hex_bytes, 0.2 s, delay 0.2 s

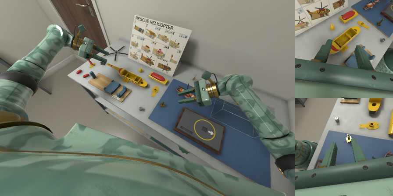R 167 420 254, -78 62 10, 13 0 99, 35. L -245 369 504, 82 58 5, 6 0 -100, 56. Base. Head 17 59. Camera 1359, 0 86 51, 100 0 0

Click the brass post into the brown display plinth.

80B80982B7E780581CAE78008008008008008007DC800800800800800
